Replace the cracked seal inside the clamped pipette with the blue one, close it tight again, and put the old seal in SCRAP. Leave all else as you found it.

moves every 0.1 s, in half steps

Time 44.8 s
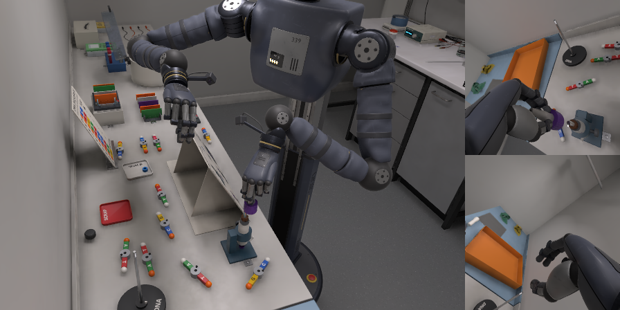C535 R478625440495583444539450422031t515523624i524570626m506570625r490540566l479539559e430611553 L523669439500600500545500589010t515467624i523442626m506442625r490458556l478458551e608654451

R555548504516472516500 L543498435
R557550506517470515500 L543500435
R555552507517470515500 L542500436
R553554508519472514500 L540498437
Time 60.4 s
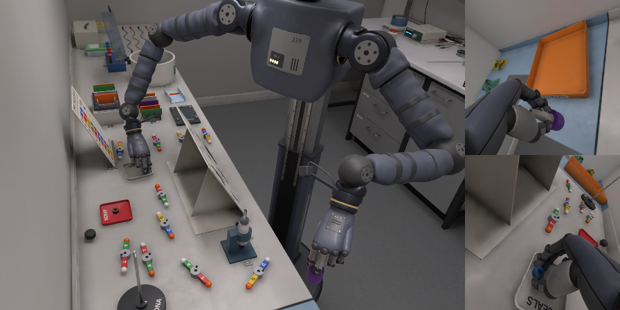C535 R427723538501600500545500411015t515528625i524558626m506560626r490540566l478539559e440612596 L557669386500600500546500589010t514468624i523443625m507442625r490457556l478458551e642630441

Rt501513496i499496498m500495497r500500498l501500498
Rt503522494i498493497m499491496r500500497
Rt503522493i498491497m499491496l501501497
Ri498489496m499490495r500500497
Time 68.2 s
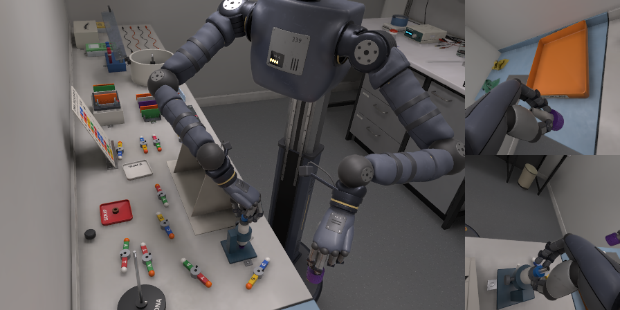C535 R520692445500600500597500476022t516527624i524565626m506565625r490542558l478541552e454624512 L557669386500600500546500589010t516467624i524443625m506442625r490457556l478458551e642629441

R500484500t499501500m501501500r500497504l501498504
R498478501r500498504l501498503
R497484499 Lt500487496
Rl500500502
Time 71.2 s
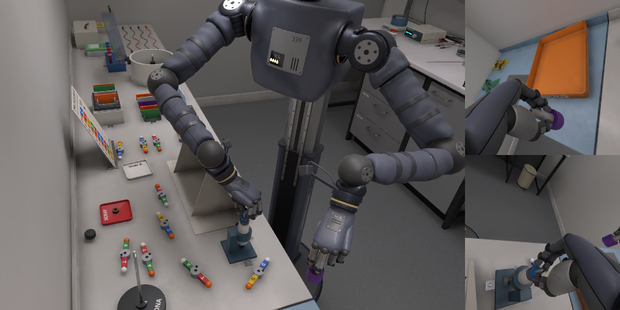C535 R520690445500600499597500476014t515532624i524562626m506560624r490540566l478539560e453623512 L557669387500600500546501589010t515467625i524443625m506441625r490457556l478458551e642630441

R499474503500500500500i500510500m500527503
R497454502496496501500t500494500m500503499
R490434507489494505500m500493498 L494498513
R481418511483494507500m500490499 L485500524
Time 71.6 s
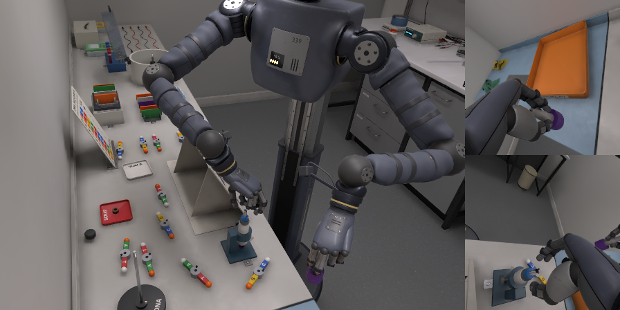C535 R519680445499600496597500477040t515520624i524572626m506578626r490540566l478539560e449618513 L557669387500600500546501589010t515467625i524443625m506441625r490457556l478458551e642630441

R469412515477494508500m500494499e452448529 L475500538
R462412518474494508500e449446539 L467500548
R456414520472494509500 L464500558
R452416522472496509500 L462500562502500499500
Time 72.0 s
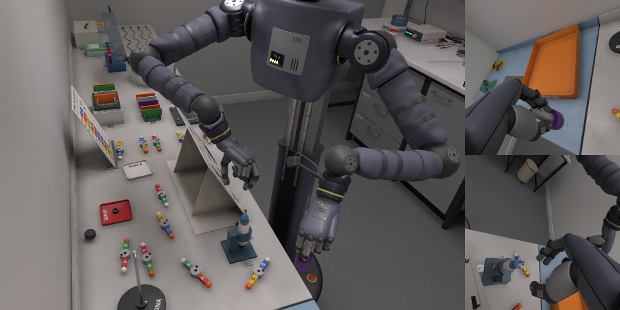C535 R511661448493597476598503481037t515520624i524572626m506573625r490540566l478539560e439607521 L550669397500600500546501589010t515467625i524443625m506441625r490457556l478458551e638634442

R448418523473496510500 L460500563
R446422524473496510500 L459500565
R445422522473496510500 L456500568
R445424522473496510500 L454500569
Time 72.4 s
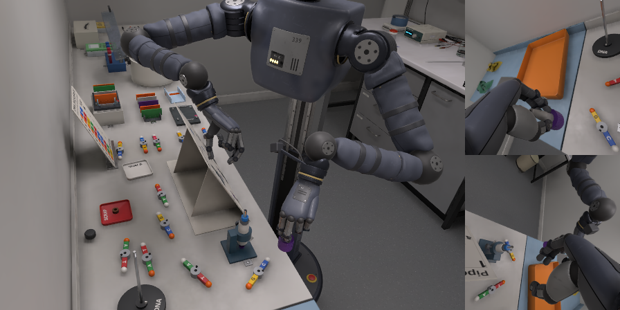C535 R499643452487589457598507483037t515520624i524572626m506573625r490540566l478539560e430599535 L541669411500600500546500589010t515467625i524443625m506441625r490457556l478458551e630641444

R442426522471496510500 L452500573
R441428523471496510500 L450500576
R442430524470496513500e483466583 L448500580500498500500
R446436524470496513500 L447502583
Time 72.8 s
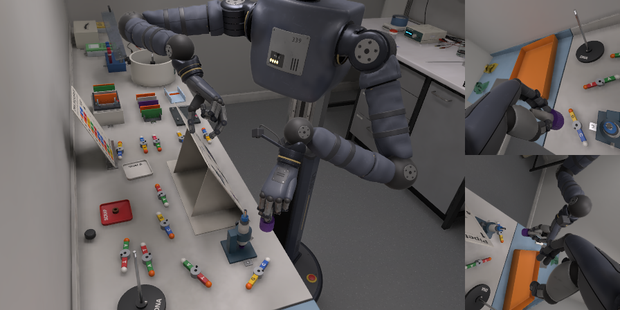C535 R486627457481576437598511484037t515520624i524572626m506573625r490540566l478539560e426592552 L531669427500600500545500589010t515467625i524443625m506441625r490457556l478458551e618650449

R453446519470496513500 L449500582e433530523
R462458515473496513500 L453500574e437524520
R477474508482496512500 L464500555
R488488503488496511500 L476502535
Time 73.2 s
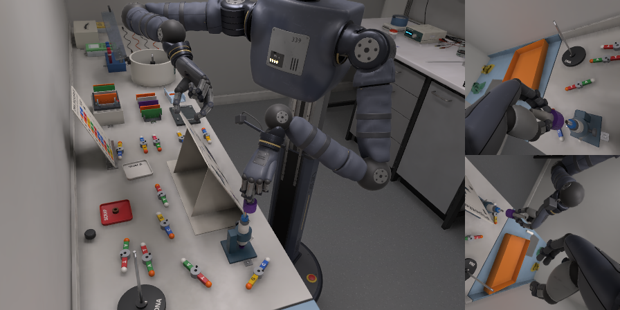C535 R478617460477560424597518484037t515520624i524572626m506573625r490540566l478539560e425589565 L521669443500600500545500589010t515467625i524443625m506441625r490457556l478458551e605655454

R497496499 L489500517
R502500499498500501500 L498500504
R502500499
Lt501487496m500507497
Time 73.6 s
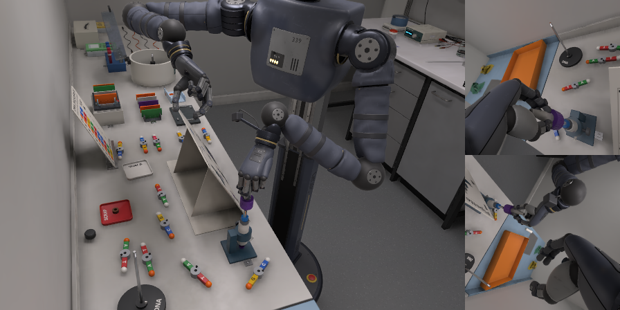C535 R477616460476557422597520485037t515520624i524572626m506573625r490540566l478539560e426589567 L519669445500600500545500589010t515467625i524443625m506441625r490457556l478458551e602656455

L500502500
L500516500
L500530500
L503536501
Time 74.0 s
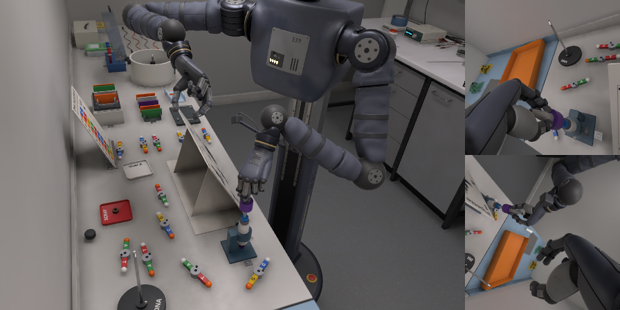C535 R477616460476558422597519485037t515520624i524572626m506573625r490540566l478539560e426589567 L519672445500600500545500589009t515467625i524443625m506441625r490457556l478458551e604656455

L503538501
L500536500
L500532500
L500528500
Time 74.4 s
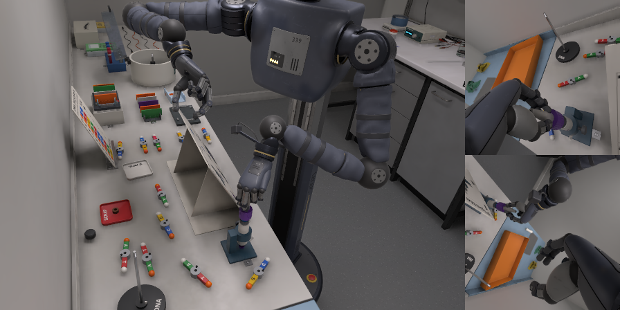C535 R477616460476558422597519485037t515520624i524572626m506573625r490540566l478539560e426589567 L519680445500600500545500589009t515467625i524443625m506441625r490457556l478458551e607657458

L500524500
L502522499
L503518501
L502510499
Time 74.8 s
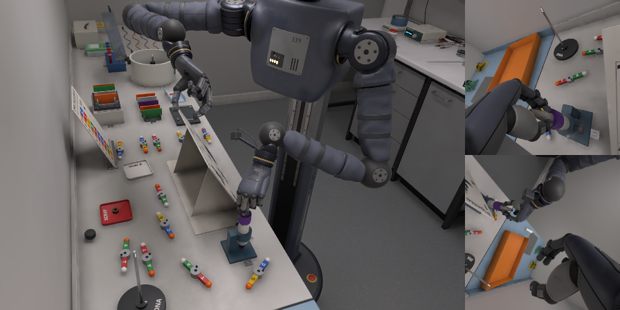C535 R477616460476558422597519485037t515520624i524572626m506573625r490540566l478539560e426589567 L519685445500600500545500589009t515467625i524443626m506441625r490457556l478458551e609657459

L502504499
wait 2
Lt500494498i499503499m500503499
Lt500501500i500501500m500501500
Lt500502500i500499500m500498500
Lt500502500i500497500m500497500
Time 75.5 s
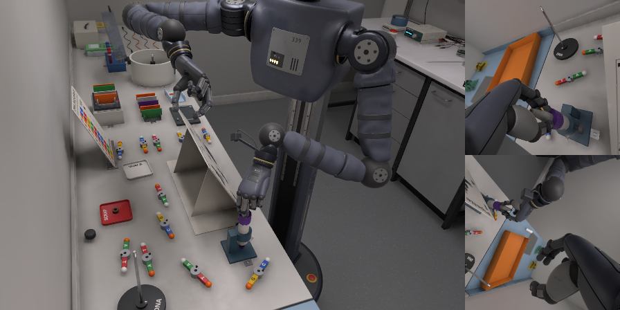C535 R477616460476558422597519485037t515520624i524572626m506573625r490540566l478539560e426589567 L520685445500600500545500589013t516469625i524441626m506440625r490457556l478458551e609657459

Lt500503500i500496500m500496500
Lt500507500i500490500m500492500r500501502l500501501
Lt500513500i500484500m500486500r500500504l501503503
Lr500501504l500501504
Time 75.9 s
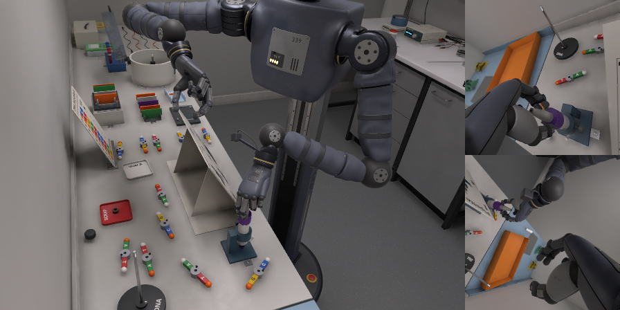C535 R477616460476558422597519485037t515520624i524572626m506573625r490540566l478539560e426589567 L520685445500600500545500589034t515478625i524429626m506429625r490457559l478460553e609657459

Li500492500r500503504l501502506
Lt500502500r500503504
Lr500500503l501501504
Lr500499504
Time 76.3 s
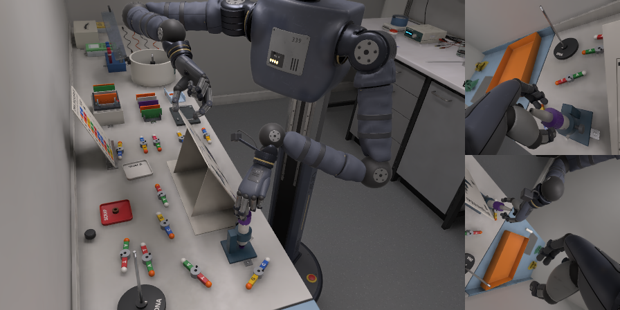C535 R477616460476558422597519485037t515520624i524572626m506573625r490540566l478539560e426589567 L520685445500600500545500589043t515482625i524424626m506425625r490459563l478461558e609657459

L500500500500494500500r500500502e494500499
L500500500500484500500r500500502l500500501e486504507
L500500500500464500500m501500500r500501501
L498500501500440500500r500500501
